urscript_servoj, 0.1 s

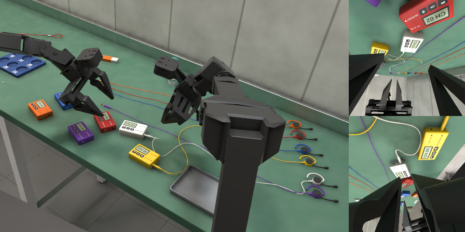R joints 20 20 88 37 65 -92, 472 -203 108, -3 57 -82, -99 -12 -5, 16. L joints 46 35 71 33 36 -60, 459 -36 95, 22 -68 -70, 98 14 17, 64. Camera -169 -465 659, 74 27 -62, 41 -91 8
servoj([0.3481, 0.3524, 1.5428, 0.6406, 1.1355, -1.6050]) # right
rq_move(193) # right
servoj([0.8034, 0.6179, 1.2322, 0.5676, 0.6267, -1.0427]) # left
rq_move(6) # left

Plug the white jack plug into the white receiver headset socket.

servoj([0.3473, 0.3494, 1.5464, 0.6406, 1.1383, -1.6069]) # right
servoj([0.8029, 0.6139, 1.2404, 0.5708, 0.6250, -1.0452]) # left
